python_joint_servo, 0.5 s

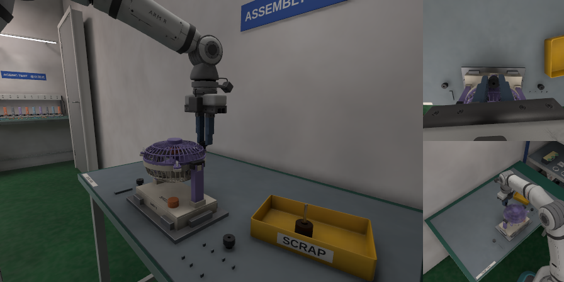R joints 29 27 85 0 68 -20, 559 -279 169, -1 0 -100, -16 -99 0, 19. Torso joints 372. Base. Camera 98 -593 275, 83 53 -19, 54 -84 1
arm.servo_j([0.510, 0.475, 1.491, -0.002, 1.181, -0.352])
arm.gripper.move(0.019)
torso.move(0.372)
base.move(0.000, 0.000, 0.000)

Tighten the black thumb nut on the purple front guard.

arm.servo_j([0.517, 0.476, 1.492, -0.006, 1.183, 0.647])
arm.gripper.move(0.010)
